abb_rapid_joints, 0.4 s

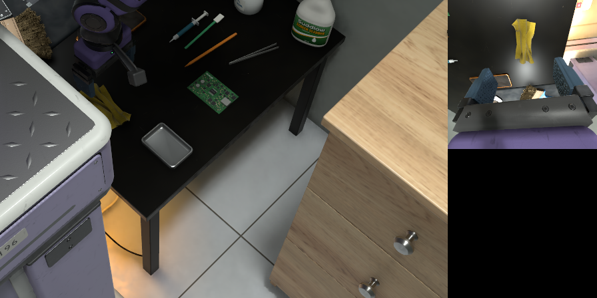R joints 19 96 25 114 42 -38 30, 569 10 531, 0 1 -100, -100 -6 0, 94. Camera 83 -613 1652, 40 28 -87, 67 -73 8
MoveAbsJ [18.5,95.8,24.6,113.7,42.0,-37.6,30.0], vmax, fine, tool0;
g_MoveTo 93.8;

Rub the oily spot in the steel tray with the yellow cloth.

MoveAbsJ [18.4,95.0,24.7,114.5,42.5,-37.6,30.0], vmax, fine, tool0;
g_MoveTo 93.2;
